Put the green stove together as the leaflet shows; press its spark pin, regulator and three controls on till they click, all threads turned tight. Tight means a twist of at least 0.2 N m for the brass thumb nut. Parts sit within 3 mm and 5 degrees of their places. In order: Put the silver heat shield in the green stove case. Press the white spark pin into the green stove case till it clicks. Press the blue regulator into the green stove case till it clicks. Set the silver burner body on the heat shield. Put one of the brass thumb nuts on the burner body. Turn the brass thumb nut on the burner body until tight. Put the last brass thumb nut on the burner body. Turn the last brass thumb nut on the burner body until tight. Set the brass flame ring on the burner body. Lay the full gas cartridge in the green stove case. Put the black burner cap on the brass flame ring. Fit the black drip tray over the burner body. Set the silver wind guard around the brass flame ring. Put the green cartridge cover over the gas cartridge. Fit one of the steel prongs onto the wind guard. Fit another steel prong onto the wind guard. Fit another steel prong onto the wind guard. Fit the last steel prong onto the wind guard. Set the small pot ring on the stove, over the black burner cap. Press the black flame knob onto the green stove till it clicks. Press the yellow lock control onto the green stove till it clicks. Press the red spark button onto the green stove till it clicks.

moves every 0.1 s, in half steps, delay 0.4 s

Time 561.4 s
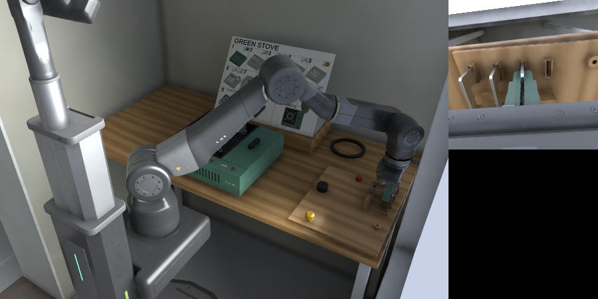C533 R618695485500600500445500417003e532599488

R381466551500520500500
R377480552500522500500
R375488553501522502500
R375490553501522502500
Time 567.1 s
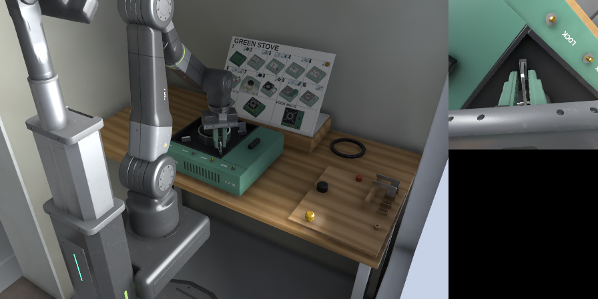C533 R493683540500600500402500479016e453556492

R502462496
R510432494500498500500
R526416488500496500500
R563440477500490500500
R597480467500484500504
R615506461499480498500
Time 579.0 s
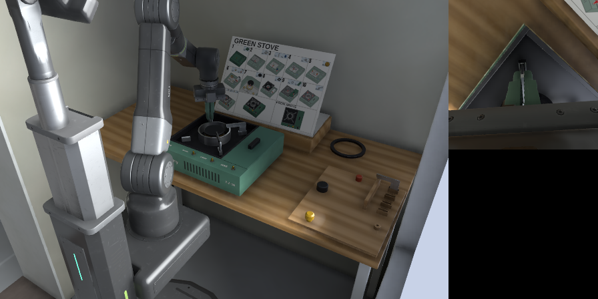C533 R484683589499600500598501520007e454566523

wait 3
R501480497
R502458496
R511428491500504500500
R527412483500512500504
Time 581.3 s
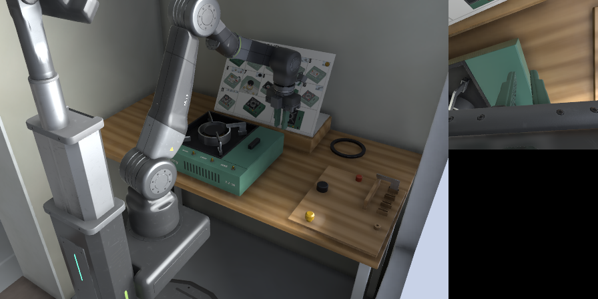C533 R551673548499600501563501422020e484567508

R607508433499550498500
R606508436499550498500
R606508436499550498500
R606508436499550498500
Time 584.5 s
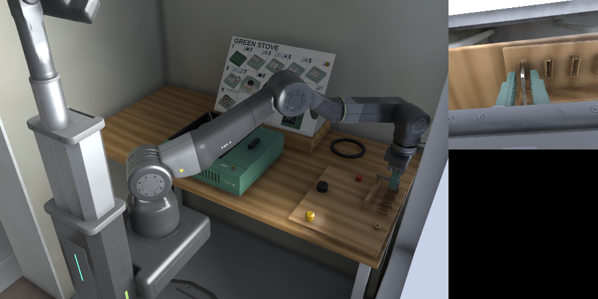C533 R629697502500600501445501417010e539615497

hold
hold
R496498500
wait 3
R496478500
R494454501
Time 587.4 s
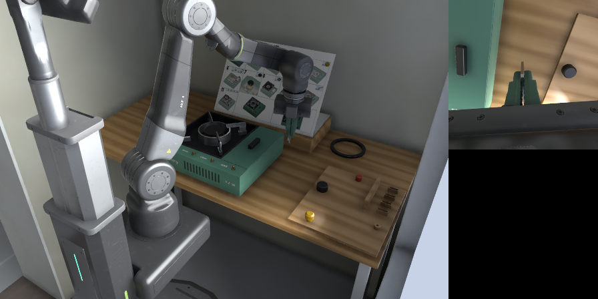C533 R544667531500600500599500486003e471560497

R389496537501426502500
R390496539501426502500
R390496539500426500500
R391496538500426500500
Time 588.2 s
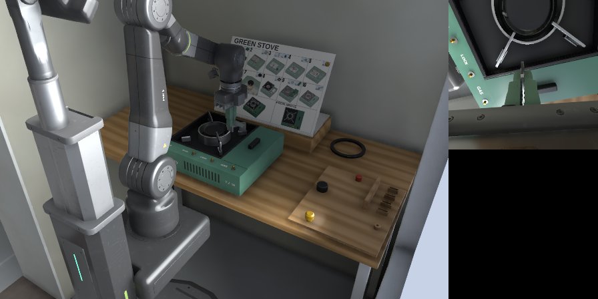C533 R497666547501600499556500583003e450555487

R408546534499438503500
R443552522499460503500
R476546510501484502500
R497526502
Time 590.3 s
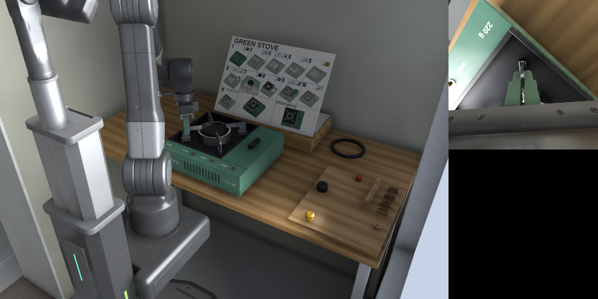C533 R464683559500600499479501598003e446557499

R500502500501500502505
R500502500500500500513
hold
hold
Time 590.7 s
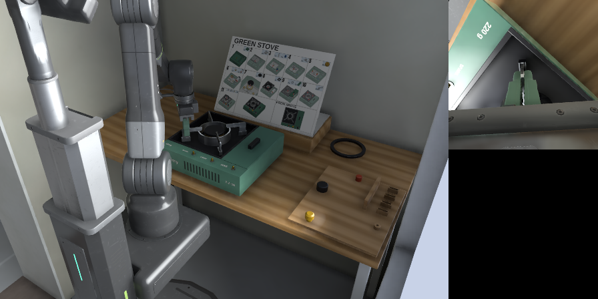C533 R464683559500600499479501598003e446557499

hold
hold
hold
hold
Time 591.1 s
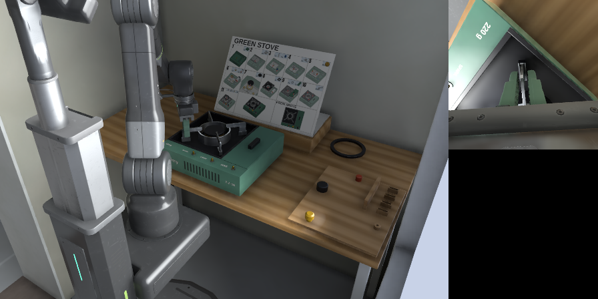C533 R464684559500600499479501598016e446557500

hold
R503500498
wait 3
R499480498
R502458499
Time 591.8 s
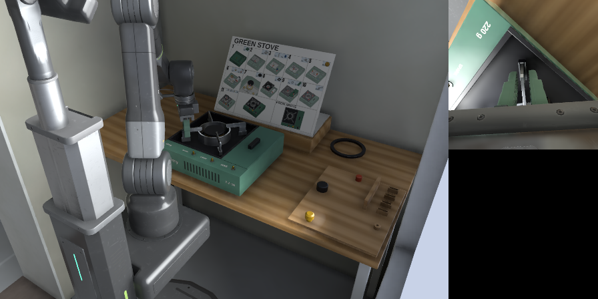C533 R464684559500600499479501598016e446557500

R515428498500502500500
R537416498500504500500
R576446497500510500500
R610488495500516500500
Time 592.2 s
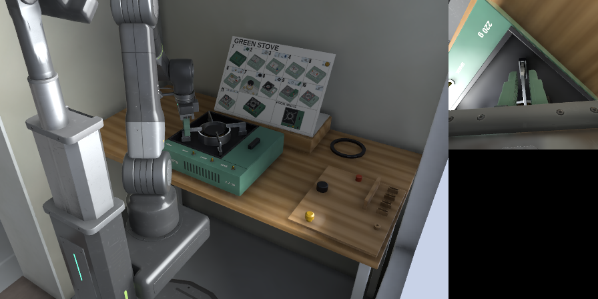C533 R464680559500600499479501598016e446556496

R627514496500518500500
R630518496500516500500
R632518495499516498500
R631518494499518498500
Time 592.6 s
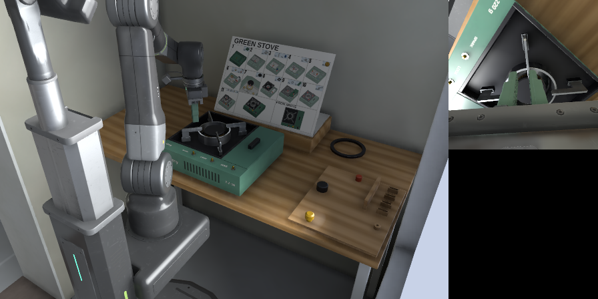C533 R479669559500600499486501599016e448556491

R629518495501518497500
R630520496501518497500
R630520496501518497500
R629520495500518500500
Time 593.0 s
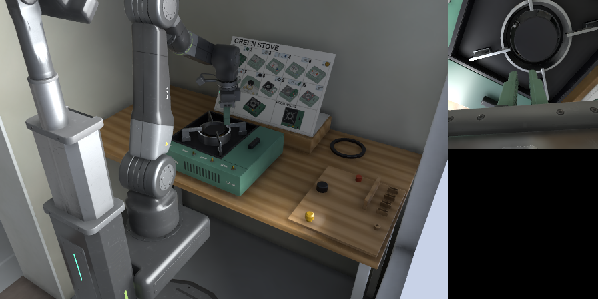C533 R506672558499600499499501600016e459558501

R629518495500516500500
R631518494499516498500
R629518495501518497500
R627518496501518497500
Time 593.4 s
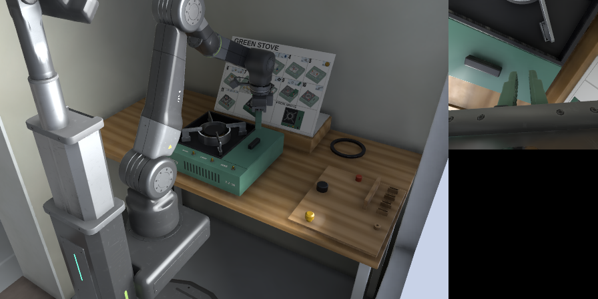C533 R533676557499600500512500599016e474564510

R626516494501518497500
R627516496501518497500
R627516496500516500500
R624518495500516500514
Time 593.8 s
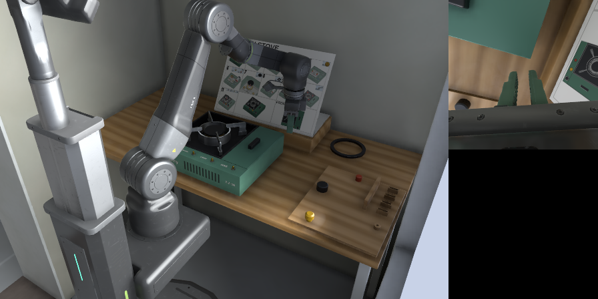C533 R561680556499600500524501597016e492574517

R622520494501516497500
R610522495501516497500
R574528498
R535532499502506499500
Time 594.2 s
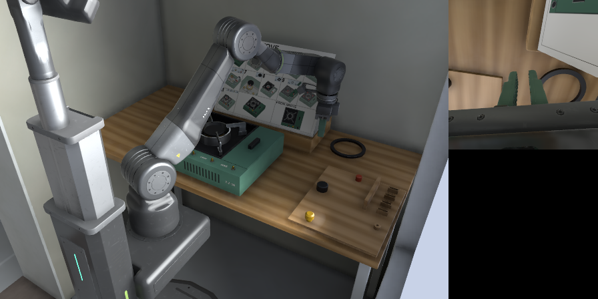C533 R589683555499600500536501593016e511590521

R508520502
R500506500
hold
hold
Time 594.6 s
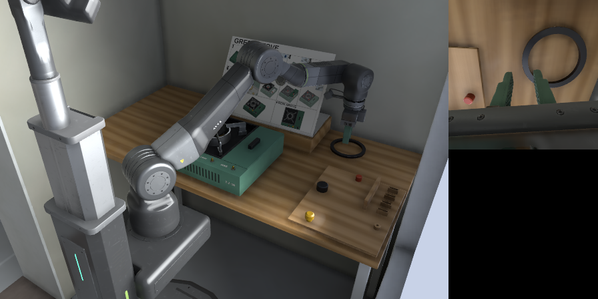C533 R605690555499600500543500590030e523604523

hold
hold
R496496500
hold
R496496500
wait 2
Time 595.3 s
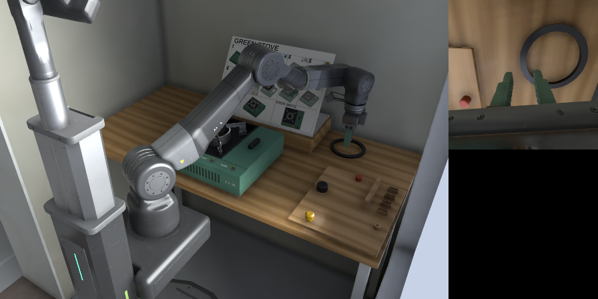C533 R606691555500600500544500590030e523605523

hold
R497516499
R498534497
R499550498499500498500
R497552499
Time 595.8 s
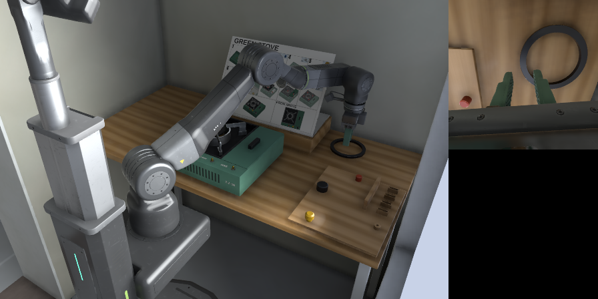C533 R605690555500600500544500590030e523604523

R496550500
R497538499500500500500
R499518498
R499504498
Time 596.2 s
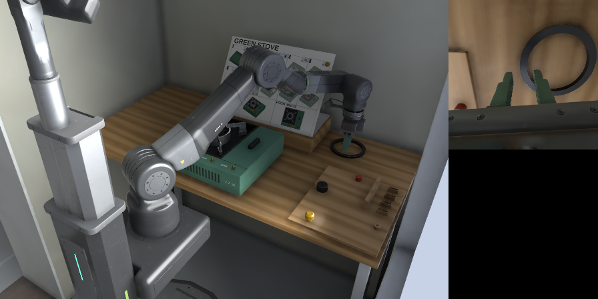C533 R605700555500600500544500590030e524608524

R497498499
R497498499500500500470
hold
hold
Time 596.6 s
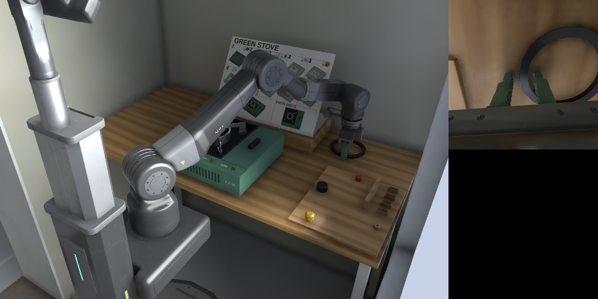C533 R605706555500600500544500590030e526610525

hold
hold
hold
hold
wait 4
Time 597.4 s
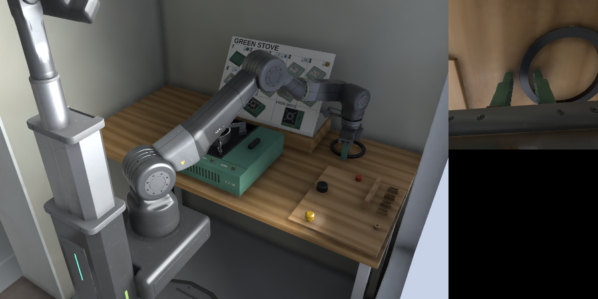C533 R605706555500600500544500590013e526610525

hold
R495480496
R490460488
R471438461
R454426434
R438426416
R425438415500504500500
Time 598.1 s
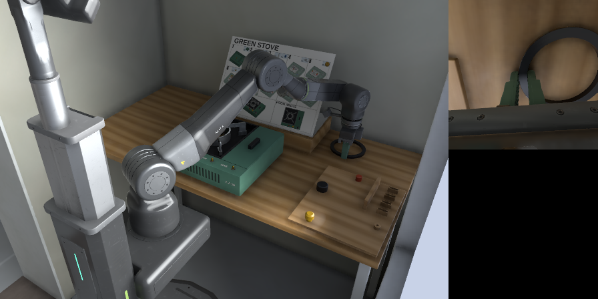C533 R605703554500600500544500590012e524607524

R408448433500514500500
R391452458500524500500
R379458488498534501500
R374466510498540501500
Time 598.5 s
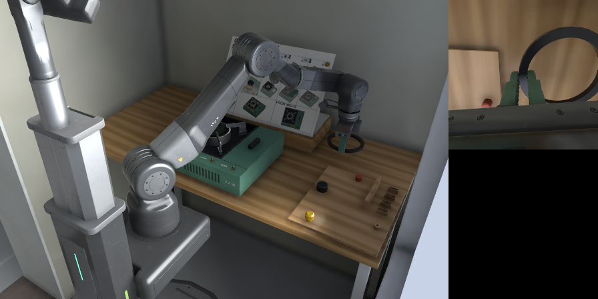C533 R595690540500600500544500590012e513588513

R374474529499544503500
R375478541501548502500
R376480547500548500500
R377480549500548500500
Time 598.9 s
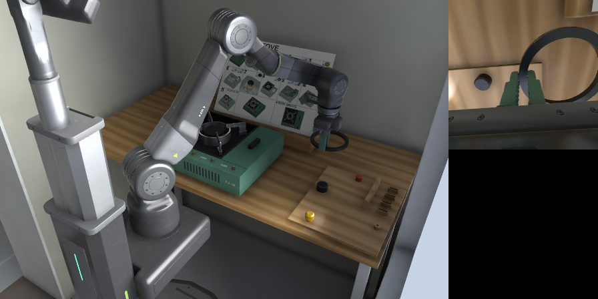C533 R572680533500600499561500579012e495572506

R379482548501548502500
R378482546501548502500
R379482548501546502500
R379480548500546500500
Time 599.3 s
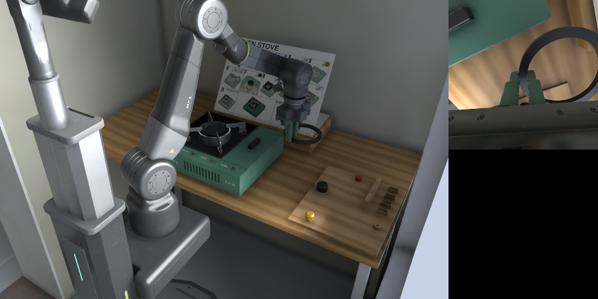C533 R546676541500600499584500554012e477564505

R379480548500548500500
R377482549501548502500
R378484551501548502500
R380488549501546502500
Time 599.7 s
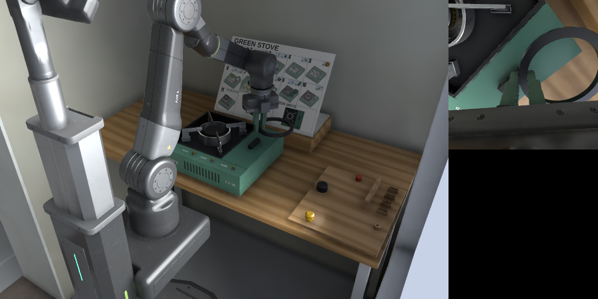C533 R520673551500600499598500522012e463559501

R383498547501546502500
R393508544501542502500
R425520531500530500500
R461528517500514500500
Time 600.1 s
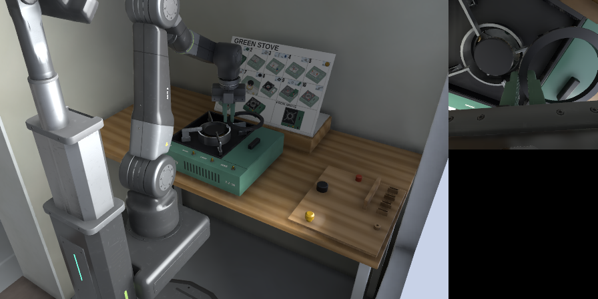C533 R495669561500600499599500486012e453557498

R487522506501506502500
hold
hold
hold
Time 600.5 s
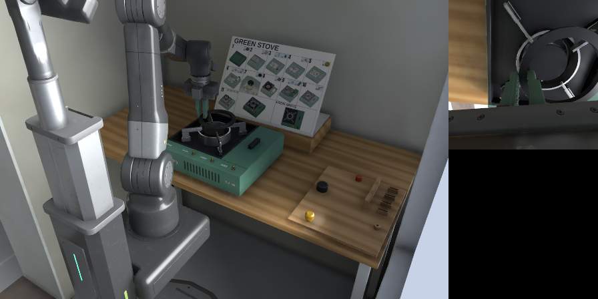C533 R476672569500600500592500461012e449558501

hold
hold
R502498499
R503500498
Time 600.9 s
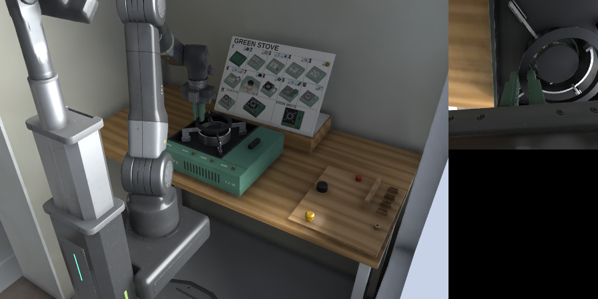C533 R475674569499600500592501460012e449558502

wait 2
R500498500
hold
R500498500501500497500
R497500499500500496500
R497502499500498496500
R497504499
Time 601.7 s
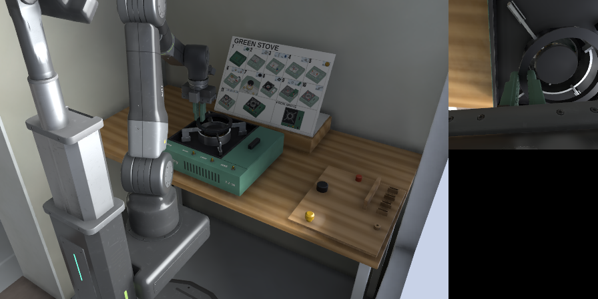C533 R475674569499600500592501460012e449558502

R500504500
R502506499
R501508497
R501508497
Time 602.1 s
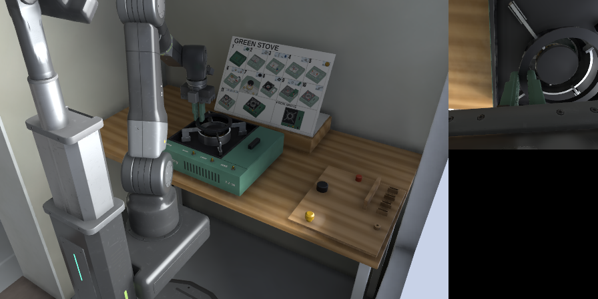C533 R475675570501600500592499461012e449558503

hold
hold
R499502498500500500511
hold
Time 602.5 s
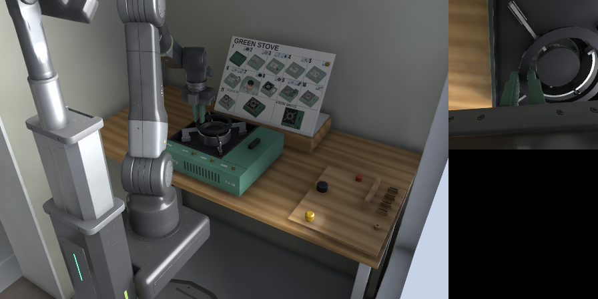C533 R475677570501600500592499461012e449558504

hold
hold
hold
hold
R502480499
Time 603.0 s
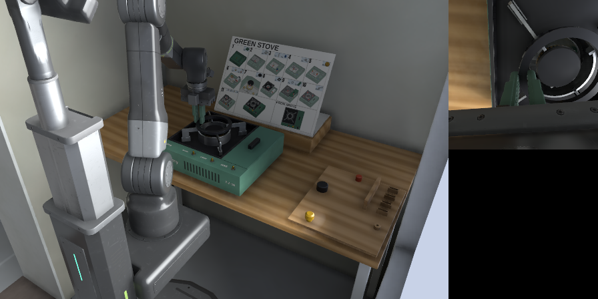C533 R475677570501600500592499461023e449558504

R507460496
R529440479500502500500
R557434462500504500531
R582456446500504500500
R599486436500504500500
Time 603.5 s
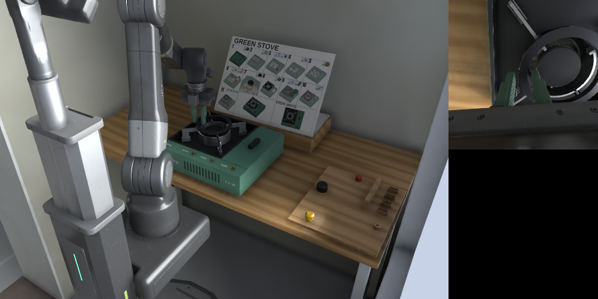C533 R475675570501600500592499461023e449558501

R606510431500504500500
R606522431500504500500
R606528431500506500500
R606530431499506498500
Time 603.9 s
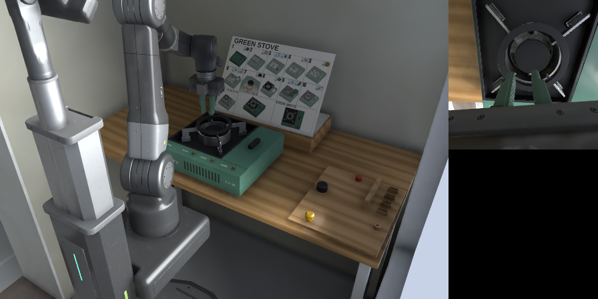C533 R488664561501600500591499459032e451556492

R604530432499504498500
R604530432499504498500
R606530431499504498500
R607530433499504498500
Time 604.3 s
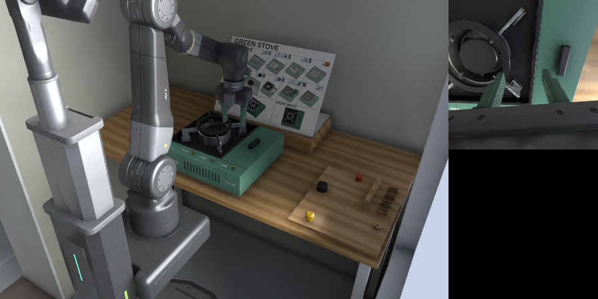C533 R511669547500600501589500455054e458557494

R604530432499506498500
R604528432500506500500
R606528431500504500500
R604530432499504498500
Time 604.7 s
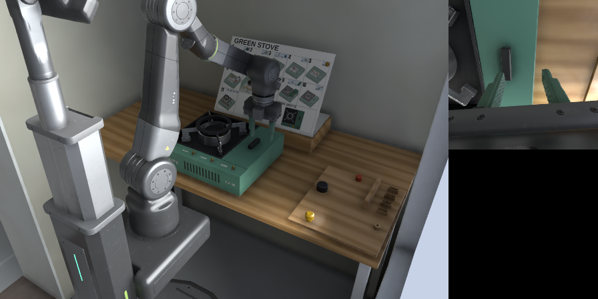C533 R533675532500600500588500453054e471560497

R601530434499504498500
R594526439499504498500
R572520453499504498500
R547512470
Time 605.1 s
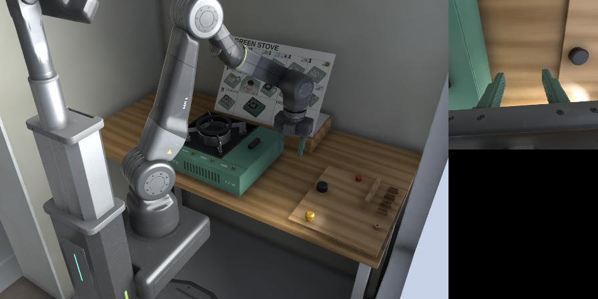C533 R556681518500600501586501449054e488566497

R520506487
R504500495
hold
hold
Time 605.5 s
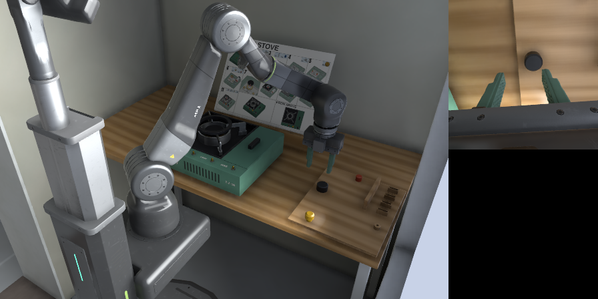C533 R573686507500600500585500447054e501572496

hold
hold
hold
R496498500
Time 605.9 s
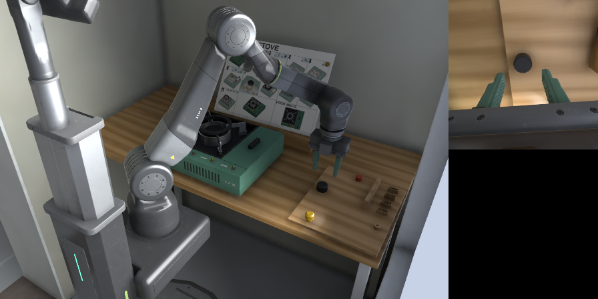C533 R575686506500600500585500447054e501572496

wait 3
R497518499
R497536499
R497550499
R497552499
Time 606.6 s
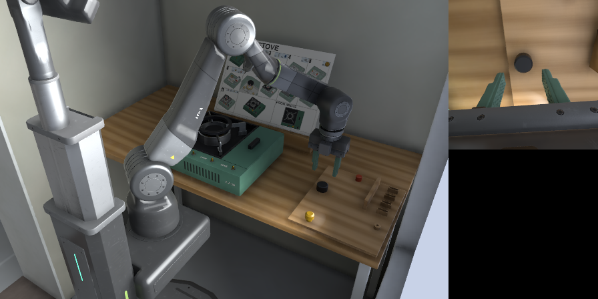C533 R575686506500600500585500447054e501572496

R497548499
R497536499500502500500
R497520499
R497506499500500500500
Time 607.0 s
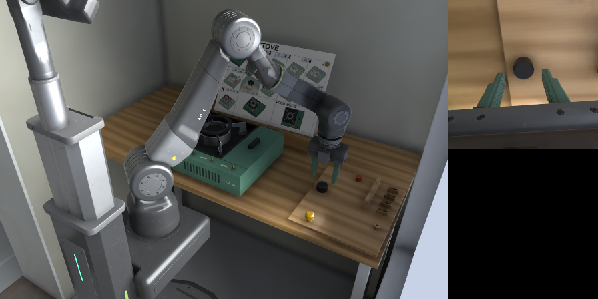C533 R575696506500600500585500447054e506576497

hold
R498498501500500500460
R498498501500500500460
R497498499500500500460
